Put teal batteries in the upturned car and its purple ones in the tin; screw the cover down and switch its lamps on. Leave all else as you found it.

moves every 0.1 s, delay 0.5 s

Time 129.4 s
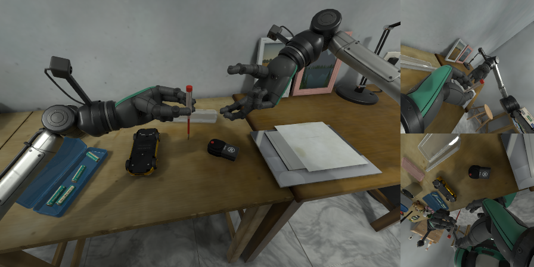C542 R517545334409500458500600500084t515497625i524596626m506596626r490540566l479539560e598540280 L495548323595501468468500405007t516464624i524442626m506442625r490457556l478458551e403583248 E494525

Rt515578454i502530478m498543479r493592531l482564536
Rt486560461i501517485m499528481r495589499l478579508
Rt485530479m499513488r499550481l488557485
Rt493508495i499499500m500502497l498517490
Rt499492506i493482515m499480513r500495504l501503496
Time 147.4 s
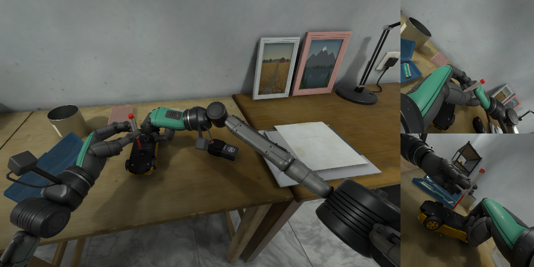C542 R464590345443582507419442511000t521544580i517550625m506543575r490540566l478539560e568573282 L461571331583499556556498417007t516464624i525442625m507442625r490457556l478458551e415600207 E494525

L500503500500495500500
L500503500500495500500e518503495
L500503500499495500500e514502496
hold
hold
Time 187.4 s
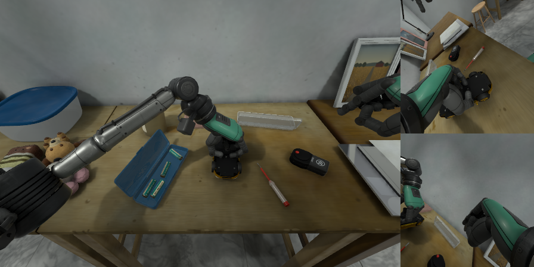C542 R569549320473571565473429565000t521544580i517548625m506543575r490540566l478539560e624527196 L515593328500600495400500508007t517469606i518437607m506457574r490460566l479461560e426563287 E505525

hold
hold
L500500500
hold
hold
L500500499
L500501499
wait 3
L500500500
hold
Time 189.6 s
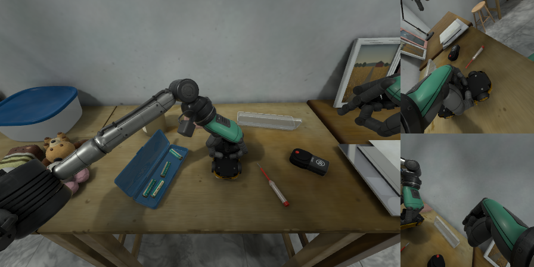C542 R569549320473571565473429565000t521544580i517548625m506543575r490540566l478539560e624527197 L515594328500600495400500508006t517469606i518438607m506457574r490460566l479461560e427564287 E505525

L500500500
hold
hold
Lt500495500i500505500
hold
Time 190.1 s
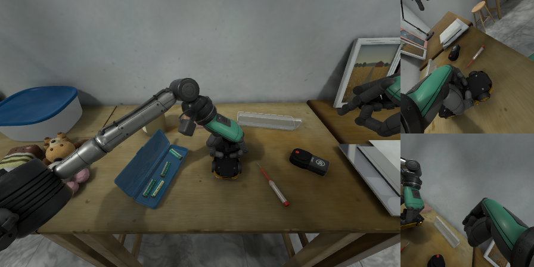C542 R569549320473571565473429565000t521544580i517548625m506543575r490540566l478539560e624527197 L516594329500600495400500508006t518468606i518438608m506457574r490460566l479461560e427564287 E505525

Li500505500
Li501505500
Lt500499500i501505500
Lt500499500i501505500
Lt500497500
Lt500496500i499500500
Lt500496500
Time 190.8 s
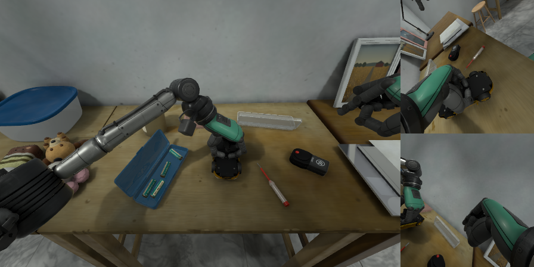C542 R569549320473571565473429565000t521544580i517548625m506543575r490540566l478539560e624527197 L516594329500600495400500508000t518464607i518442608m506457574r490460566l479461560e427564287 E505525

Lt500500499i500502499
Lt500498498i501505498m500500498r500500498l500500498
Lm500500497r500500497
Lm500500497r500500497l501500497
Lm500500497r500500497
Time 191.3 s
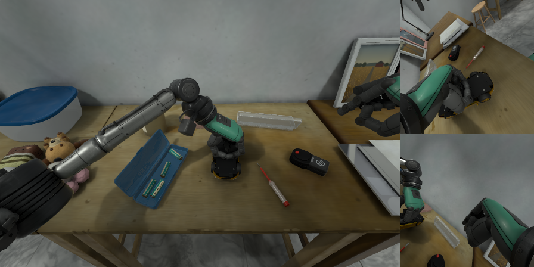C542 R569549320473571565473429565000t521544580i517548625m506543575r490540566l478539560e624527197 L516594329500600495400500508000t517461607i519448608m506457574r490460566l479461560e427564287 E505525

Lm500500497r500500497l500500498
Lm500500497l500500498
hold
Lm500499498r500499498l500499498
hold
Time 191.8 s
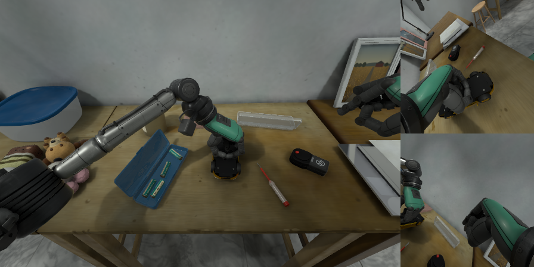C542 R569549320473571565473429565000t521544580i517548625m506543575r490540566l478539560e624527197 L516594329500600495400500508000t517462607i519448608m506457571r490460563l479461557e427564287 E505525

hold
hold
hold
L499501500
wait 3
Lt500500499i501498499m500500501r500500501l500500501
Lt500504500i501494500m500500502r500500502l500500502
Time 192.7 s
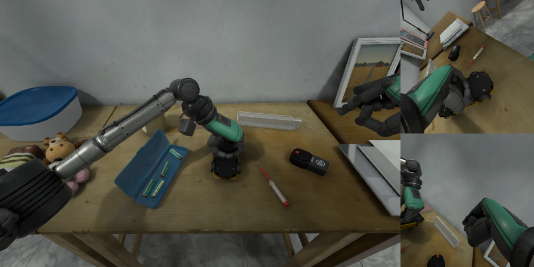C542 R569549320473571565473429565000t521544580i517548625m506543575r490540566l478539560e624527197 L516594329500600495400500508000t517462607i519448608m506456567r490459559l479460554e427564287 E505525

Lt498504500i501494500m500500503r500500503
Lt496503501i503496501m500500503l500501502
Lt494500501i505500501m500500503r500501502
Lt493498501i506502501r500501502l501500502
Lt495497500i503503500
Lt499497500i501504500m500500501r500500502
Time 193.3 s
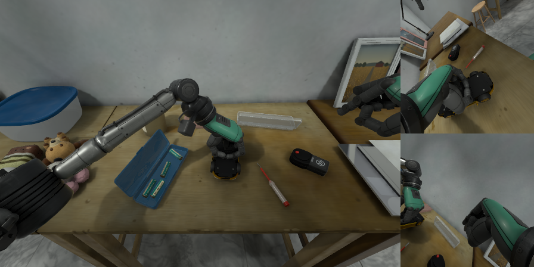C542 R569549320473571565473429565000t521544580i517548625m506543575r490540566l478539560e624527196 L516594329500600495400500508000t517463606i520445607m506456568r490459561l478460555e427564287 E505525

Lt503495499i498505499l500500501
Lt504495500i496505499m500500501
Lt504497500
Li498501500m500500501
hold
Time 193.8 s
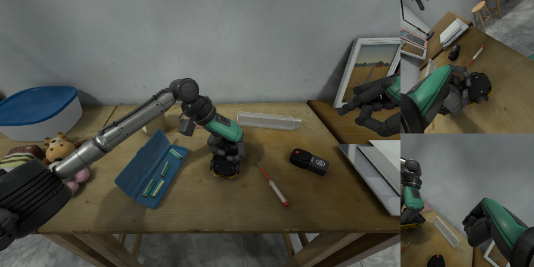C542 R569549320473571565473429565000t521544580i517548625m506543575r490540566l478539560e624527197 L516594329500600495400500508000t510462606i526445608m506456571r491460564l479460558e427564287 E505525

Lt503500499i499500499l500500501
Lt504500499i498500499r500500501
Lt504500499
Lt504499500i498500500
Lt504499500
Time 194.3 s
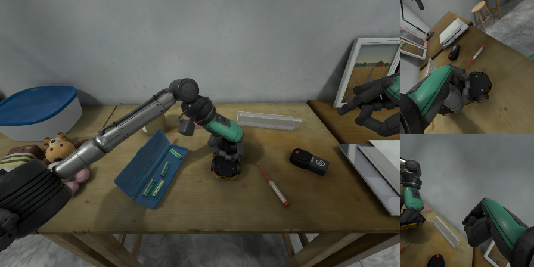C542 R569549320473571565473429565000t521544580i517548625m506543575r490540566l478539560e624527197 L516594329500600495400500508000t514458606i522450608m506456573r491460565l479460558e427564287 E505525

hold
Lt503503501i499497501
Lt503506501i499494501m500499501
Li499493501
Lt498504500i501495501
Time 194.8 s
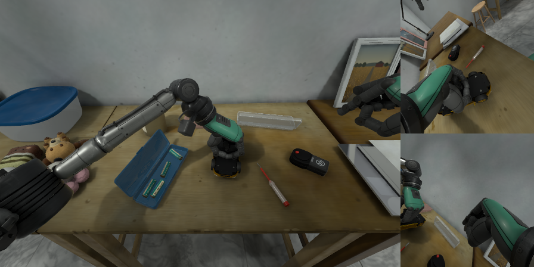C542 R569549320473571565473429565000t521544580i517548625m506543575r490540566l478539560e624527197 L516594329500600495400500508000t516459606i520449607m506456573r491460566l479460559e427564287 E505525

Lt493502500i505499500
Lt490499500i507502500
Lt492497500i506503500
Lt497496500i503504500
Lt502495500i499505499
Lt504494500i496505499
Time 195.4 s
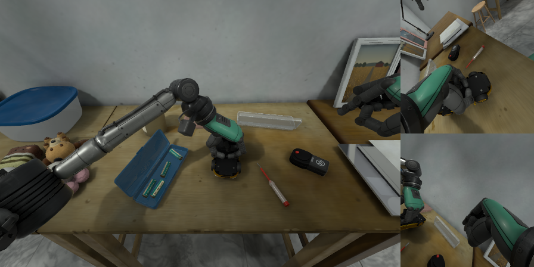C542 R569549320473571565473429565000t521544580i517548625m506543575r490540566l478539560e624527197 L516594329500600495400500508001t519465606i519442608m506455574r491460566l479460559e427564287 E505525

Lt504496500
Lt503498500
Li499501500
hold
Lt502500500
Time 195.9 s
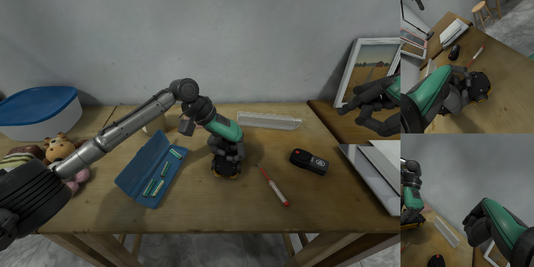C542 R569549320473571565473429565000t521544580i517548625m506543575r490540566l478539560e624527197 L516594329500600495400500508000t510461606i526447607m506455574r491460566l479460559e427564287 E505525

Li499500500
Lt503500499
hold
Li499501499
Lt500502501i500498501
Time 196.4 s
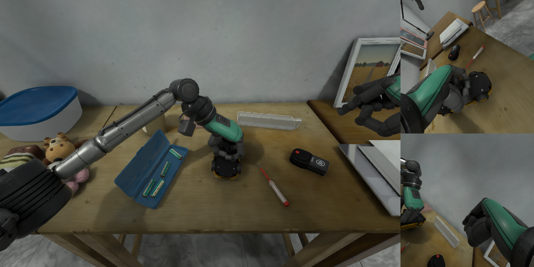C542 R569549320473571565473429565000t521544580i517548625m506543575r490540566l478539560e624527196 L516594329500600495400500508000t514458606i523450607m506455574r491460566l479460559e427564287 E505525

Lt499504501i501495501
Lt498506501i502494501
Li502496500
Lt497502500i503499500
Lt496500500i504501500
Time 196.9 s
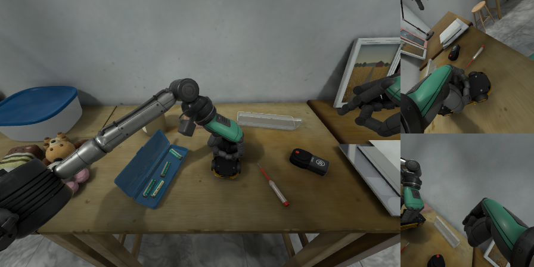C542 R569549320473571565473429565000t521544580i517548625m506543575r490540566l478539560e624527196 L516594329500600495400500508000t515459606i521449607m506455574r491460566l479460559e427564287 E505525

Lt496498500i503502500
Li501502500
Lt501497500i499503499
Lt504495500i497505499
Lt504495500i496505499
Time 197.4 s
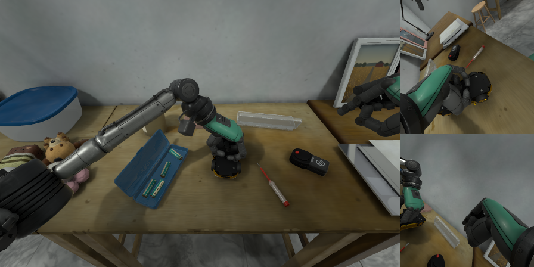C542 R569549320473571565473429565000t521544580i517548625m506543575r490540566l478539560e624527197 L516594329500600495400500508000t513464606i525444608m506455574r491460566l479460559e427564287 E505525

Lt503497500
Lt502499500
hold
hold
Li499500500
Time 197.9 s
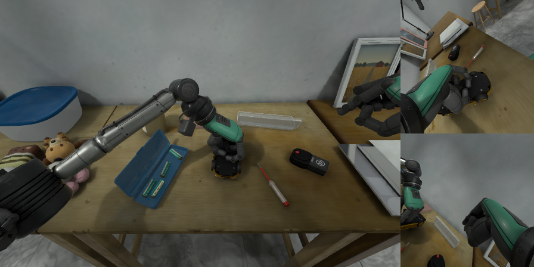C542 R569549320473571565473429565000t521544580i517548625m506543575r490540566l478539560e624527196 L515594329500600495400500508000t512459606i525449607m506455574r491460566l479460559e427564287 E505525

hold
hold
Lt502499500
hold
Lt499503500i502497500
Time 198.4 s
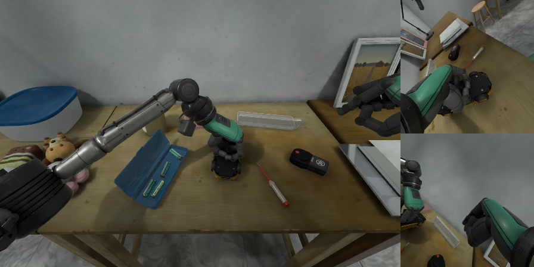C542 R569549320473571565473429565000t521544580i517548625m506543575r490540566l478539560e624527196 L516594329500600495400500508000t514458606i523450607m506455574r491460566l479460559e427564287 E505525

Lt497505500i504495500
hold
Lt497503501
Li502500501
Lt497500501
Lt498499500i500501500
Lt500498500i499502500
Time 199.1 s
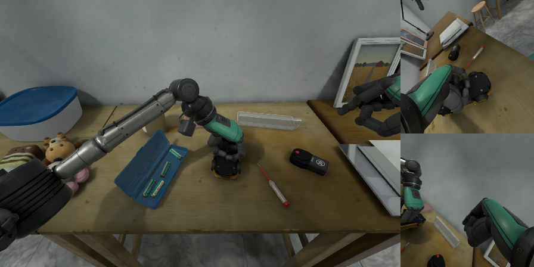C542 R569549320473571565473429565000t521544580i517548625m506543575r490540566l478539560e624527196 L516594329500600495400500508000t513460606i524447607m506455574r491460566l479460559e427564287 E505525

Lt503496500i497504499
Lt504495500i496505499
Lt504497500
hold
hold
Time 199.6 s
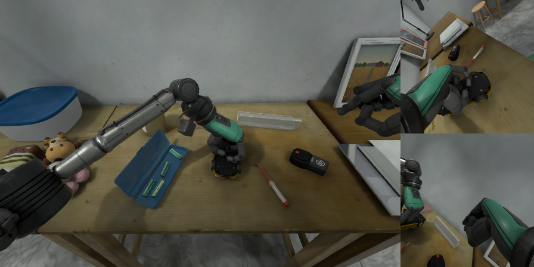C542 R569549320473571565473429565000t521544580i517548625m506543575r490540566l478539560e624527197 L516594329500600495400500508000t510462606i527445608m506455574r491460566l479460559e427564287 E505525

hold
hold
hold
hold
hold
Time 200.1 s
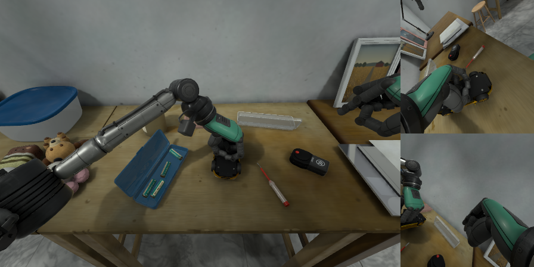C542 R569549320473571565473429565000t521544580i517548625m506543575r490540566l478539560e624527196 L516594329500600495400500508000t513458606i523450607m506455574r491460566l479460559e427564287 E505525

Lt502500500
Lt501499499
Lt499501500i501498500
Lt496504500i503496500
Lt497505501i504495501
Lt499505501i501496501
Lt503505501i498496501
Lt505504500i496497500
Lt505503500i495498500
Lt499500500i499500500
Lt501501500i497498500m500501500
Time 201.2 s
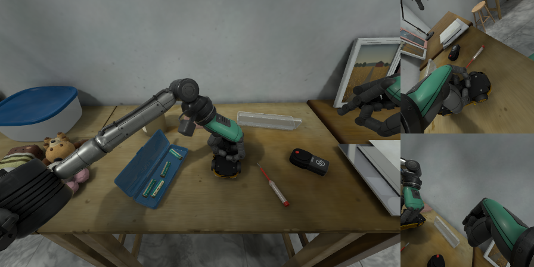C542 R569549320473571565473429565000t521544580i517548625m506543575r490540566l478539560e624527197 L516594329500600495400500508000t511460606i525446608m506455574r491460566l479460559e427564287 E505525

Lt502501500m500502500l500501500
L500499500
L500495500e499494502
L499488500500500501500i498499500e499491504
L490476502500500506500i499499500
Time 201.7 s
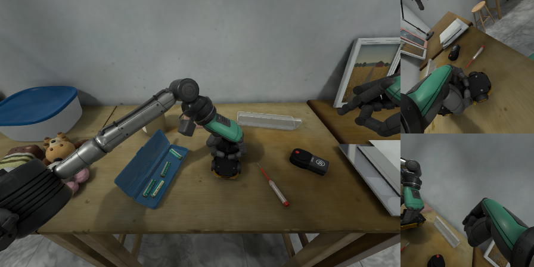C542 R569549320473571565473429565000t521544580i517548625m506543575r490540566l478539560e624527197 L516594329500600495400500508001t516465606i521442608m506455574r491460566l479460559e427564287 E505525

L480467504501501511500
L474460506501501514500
L474462506501501514500i500501500
L482474504500500510500
hold
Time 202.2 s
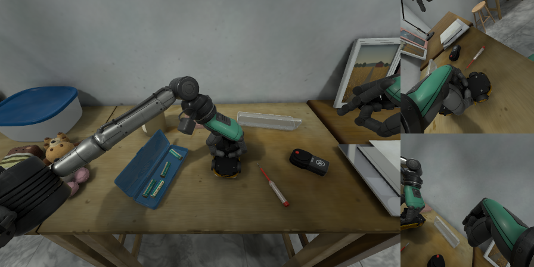C542 R569549320473571565473429565000t521544580i517548625m506543575r490540566l478539560e624527197 L515592329499600495400500508002t517466606i518440608m506457574r491460566l479461559e427562288 E505525

hold
hold
L500499500t503499501i500497502m500500501
Lt522488502i498484509m499501511r499500502l500500501
Lt539472496i499451509m497475543r498493531l500502511
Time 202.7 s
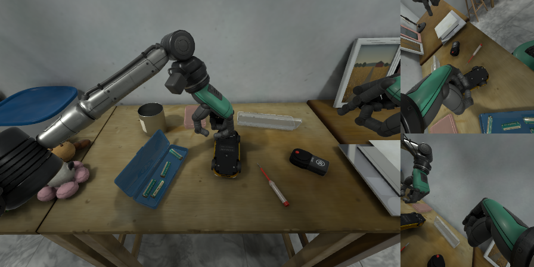C542 R569549320473571565473429565000t521544580i517548625m506543575r490540566l478539560e624527197 L504576332480598497402480509002t517466606i518440608m506457574r491460566l479461559e427550292 E505525

Lt541457483i506429492m496423546r494454554l493482538
Lt523450471i507440480m499394510r493410535l484439539
Lt499457471i508473485m501419482r494409500l479422514
Lt490474482i505491492r498444478l485441488
Lt495490490m501497497r501489492l496481489
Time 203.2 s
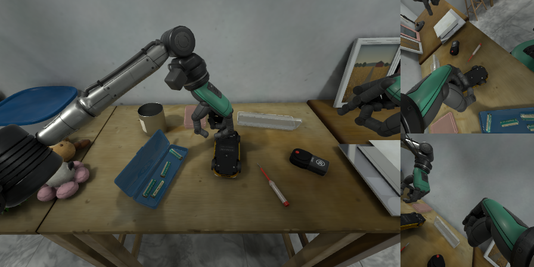C542 R569549320473571565473429565000t521544580i517548625m506543575r490540566l478539560e624527197 L504575332479598497403479509001t532460609i517429615m506458583r490460568l478461560e427550292 E505525

Lt497502503i502504504m500525517r501504502l499497496
Lt493511513i502517514m500578517r503550518l503519510
Lt485517518i503522517m501603477r506591493l513559507
Lt478518514i502523514m501576441r506587454l519575475
Lt482512506m501529446r502546443l514553456
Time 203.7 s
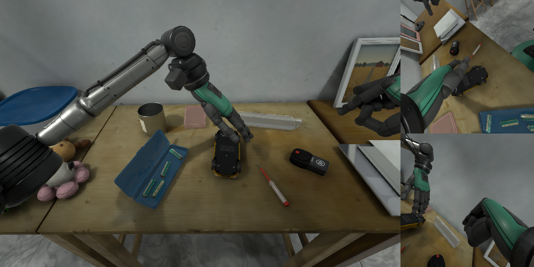C542 R569549320473571565473429565000t521544580i517548625m506543575r490540566l478539560e624527196 L504575332479598497403479509029t560399575i526360601m504348604r482360603l458384592e427550292 E505525

Lt489507502i499508504m500502476r501509466l508515461
Lm500499493l503501485
Lt499502502r500499494l501499495
Lt501501501i498497499m500500499l500499497
Lt501501501
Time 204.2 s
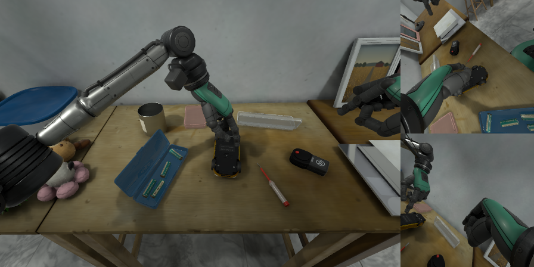C542 R569549320473571565473429565000t521544580i517548625m506543575r490540566l478539560e624527196 L504575332479598497403479509000t539417593i529386619m505461577r489462582l473459584e427550292 E505525

Li498497499
Li498497499
Li498497498
Li498497498
Li499497498
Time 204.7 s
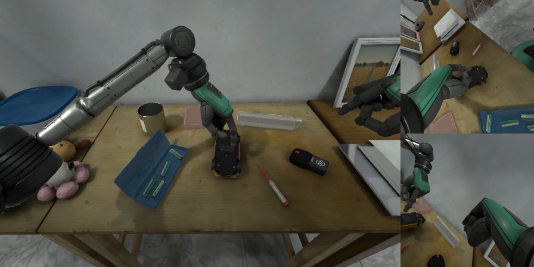C542 R569549320473571565473429565000t521544580i517548625m506543575r490540566l478539560e624527196 L504575332479598497403479509000t533421595i527388621m505460564r490463559l478462556e427550292 E505525

Li500497498
Li500497498
Li500497498
Li500497498
Li500497498
Li500497498
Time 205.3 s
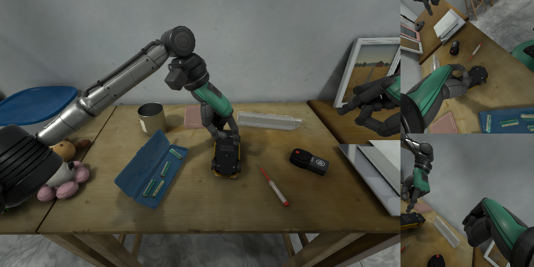C542 R569549320473571565473429565000t521544580i517548625m506543575r490540566l478539560e624527196 L504575332479598497403479509000t533422595i524382618m505460564r490463559l478462555e427550292 E505525

Li501497498
L498497499501500505500i501497498
L497493499503500510500i500497498
L496490499504500513500i500497498
L496491499504500513500i500497498
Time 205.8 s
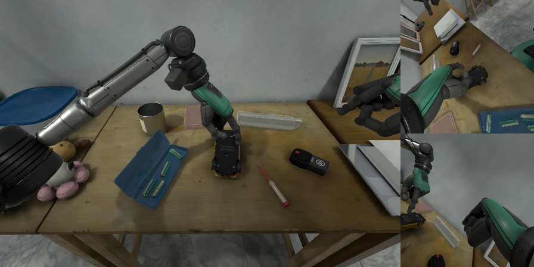C542 R569549320473571565473429565000t521544580i517548625m506543575r490540566l478539560e624527196 L504575332479598497403479509000t533422595i524378615m505460564r490463559l478462555e427550292 E505525

L495491499504500513500i500497498
L495491499504500513500i500497498
L495491500504500514500i500497498
L496492499504500514500i501497498e510479503
L496491499504499513500i501497498e508474503
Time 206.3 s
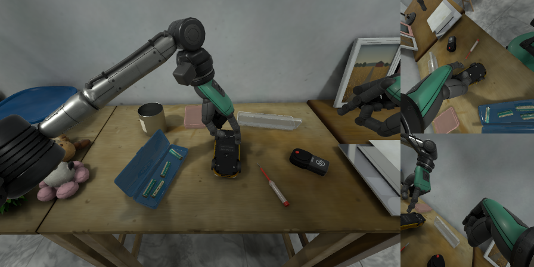C542 R569549320473571565473429565000t521544580i517548625m506543575r490540566l478539560e624527197 L502573332466594500406466508000t533422595i525373612m505460564r490463559l478462555e429546293 E505525

L495490499504499513500i500497498e507473502
L495492499503500513500i500497498e509475501
L496492499503500513500e510475500
L495491499504500513500i500499499e510475499
L495492499504500513500i500499499e509477498
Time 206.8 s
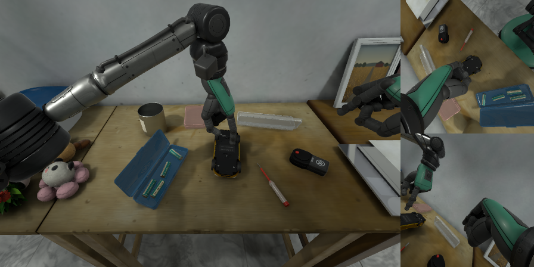C542 R569549320473571565473429565000t521544580i517548625m506543575r490540566l478539560e624527197 L499569332445583507417445504000t533422595i526368608m505460564r490463559l478462555e434539295 E505525

L497494500503500508500e507484499
L499498500
L500499500500500500500i500499499
hold
Li500499499
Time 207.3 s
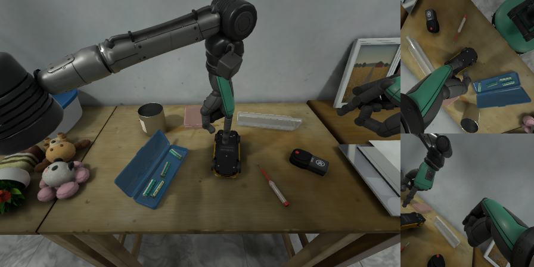C542 R569549320473571565473429565000t521544580i517548625m506543575r490540566l478539560e624527197 L495564332428568512431427499000t533422595i526364606m505460564r490463559l478462555e438526295 E505525

Li500499499
L500501500
L502507503500505500500i500499499e499499499
L504514505500512499500e501497500
L506519507499515498500i500499499e500500500
L506520507499516498500
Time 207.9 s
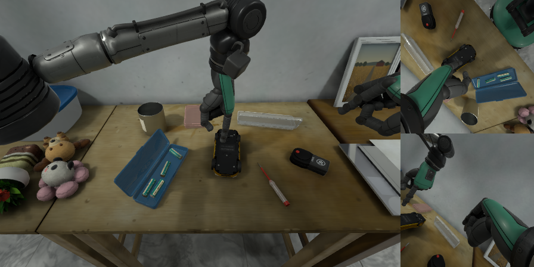C542 R569549320473571565473429565000t521544580i517548625m506543575r490540566l478539560e624527196 L495562332424564513435424498000t533422595i526362604m505460564r490463559l478462555e440521295 E505525

L506520508500516498500i500499499
L505519507500516498500
L503512504500510498500i500499499
L501505502
L500500500500501499500i500499499
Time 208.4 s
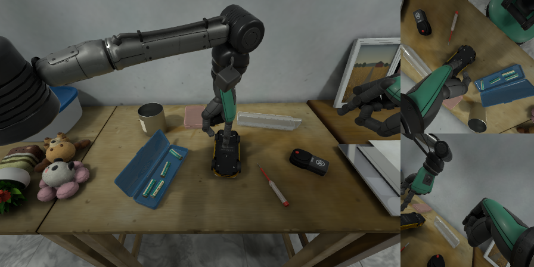C542 R569549320473571565473429565000t521544580i517548625m506543575r490540566l478539560e624527197 L497568335428566523435425509000t533422595i526361603m505460564r490463559l478462555e440521295 E505525

hold
Li500499499
L500500501
L501501503501500501500i500499499
L501501504
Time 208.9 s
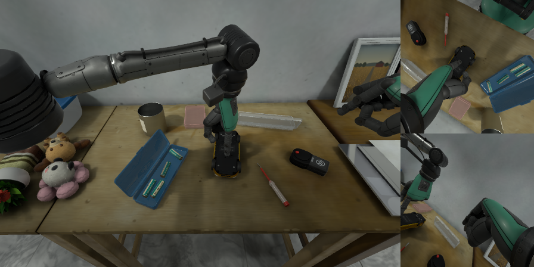C542 R569549320473571565473429565000t521544580i517548625m506543575r490540566l478539560e624527197 L499575337435567535435427521000t533422595i526360601m505460564r490463559l478462555e439525295 E505525

L500501503501500501500i500499499
L500500501
Li500499499
hold
Li500499499
L499500500
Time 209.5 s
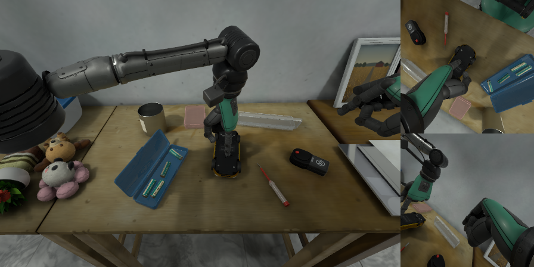C542 R569549320473571565473429565000t521544580i517548625m506543575r490540566l478539560e624527196 L499575338435567536436426521000t533422595i526359600m505460564r490463559l478462555e440525295 E505525

L498501501i500499499
L498502501
L499503500i500499499
hold
Li500499499
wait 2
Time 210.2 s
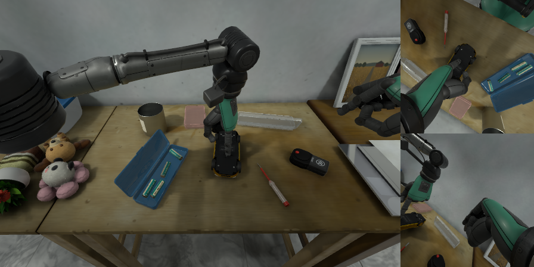C542 R569549320473571565473429565000t521544580i517548625m506543575r490540566l478539560e624527196 L499576339435566536436426520000t533422595i526357598m505460564r490463559l478462555e440525295 E505525

L500500500i500499499
hold
hold
L500500500i500499499
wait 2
L500500500i500499499
L500501500
hold
Li500499499
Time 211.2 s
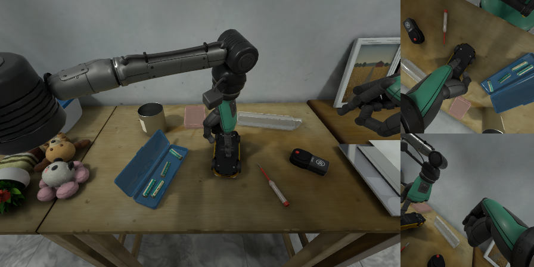C542 R569549320473571565473429565000t521544580i517548625m506543575r490540566l478539560e624527196 L498577339435566536436426520000t533422595i527355595m505460564r490463559l478462555e440525295 E505525

Li501499499
hold
Li501499499
Li500499499
Li500499499
L500500499
Li500499499
hold
hold
L500501500
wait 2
Li499500500
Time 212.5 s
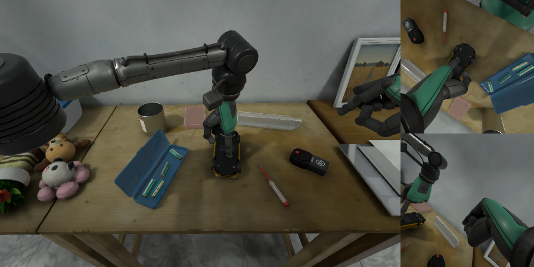C542 R569549320473571565473429565000t521544580i517548625m506543575r490540566l478539560e624527196 L499577339435566536436426520000t533422595i527353592m505460564r490463559l478462555e440526295 E505525

Li499501501
hold
Li499502503
L500498500500499501500
L500495500501499503500
L500493499502500504500i499500500
L499494500502500503500i500499499
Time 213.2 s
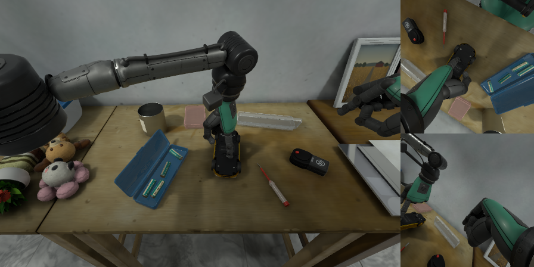C542 R569549320473571565473429565000t521544580i517548625m506543575r490540566l478539560e624527197 L499577339435567536436426521001t533422595i527353592m505460564r490463559l478462555e440526296 E505525

L497495500i501499499
L495497502i501499499
L495499502
L497500501i500499499
hold
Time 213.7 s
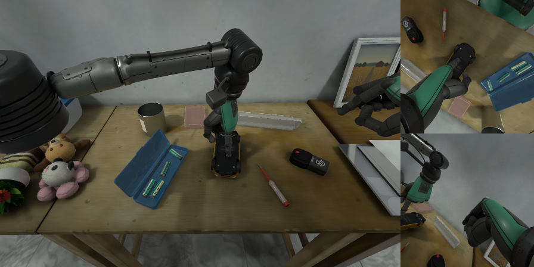C542 R569549320473571565473429565000t521544580i517548625m506543575r490540566l478539560e624527196 L499575339432564537439424519000t533422595i526354594m505460564r490463559l478462555e441525295 E505525

hold
Li500499499
hold
hold
Li500501501
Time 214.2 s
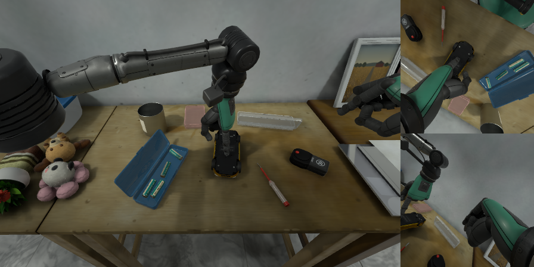C542 R569549320473571565473429565000t521544580i517548625m506543575r490540566l478539560e624527196 L497575339432563537439423519000t533422595i527353593m505460564r490463559l478462555e440524295 E505525

hold
Li500502502
Li500502503
hold
L501501500i500502502
L501502500i500499499
L501503500i500499499
L500503500i500501500
Li500499499
Li500499499
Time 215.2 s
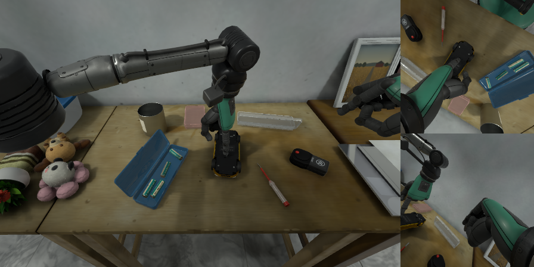C542 R569549320473571565473429565000t521544580i517548625m506543575r490540566l478539560e624527196 L497575339432563537439423519000t533422595i527355595m505460564r490463559l478462555e440524295 E505525

Li500502502
Li500499499
Li500499499
Li501499499
L499500500i501499499
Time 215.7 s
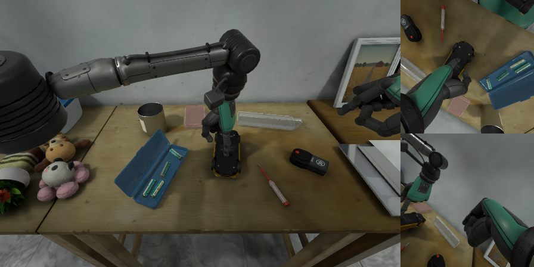C542 R569549320473571565473429565000t521544580i517548625m506543575r490540566l478539560e624527197 L497576339432563537439423519000t533422595i527354594m505460564r490463559l478462555e441525295 E505525

L498500495500490501500
L495500488500478501500e502498500
L495500481500469500500i500499499e501498500
L496499479500466500500i499499499
L498500478500465500500i498499499
L501500479500466501500
